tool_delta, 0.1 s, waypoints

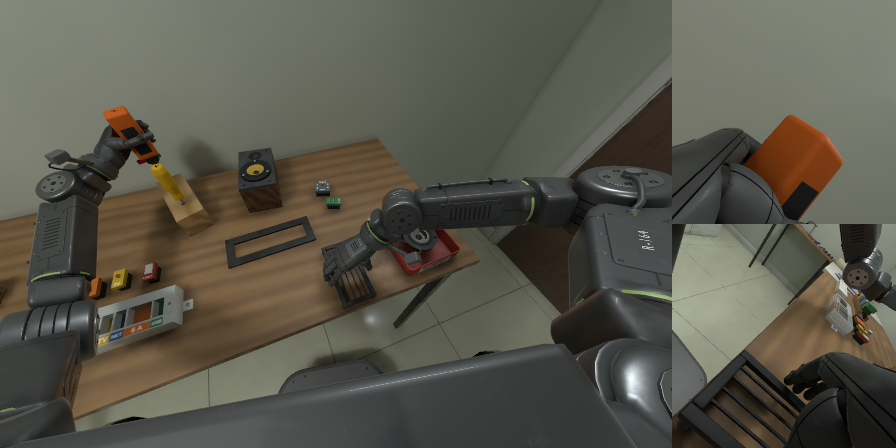R 32 490 221, 0 100 0, -94 0 -35, 81, tips 12 -10 103, 18 89 104, 4 90 105, -11 90 102, -23 87 86. L -445 286 498, 85 -6 52, 52 22 -83, 25, tips 23 -3 104, 17 -44 99, 4 -38 92, -9 -36 91, -23 -43 90. Base. Camera 523, 0 80 60, 100 0 0

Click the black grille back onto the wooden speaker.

R500500500499500500499t500500500i500500500m500499500r500500500l499502500 L513497501500500498484t490493501i500515492m501509490r501510490l506509495 B500500500
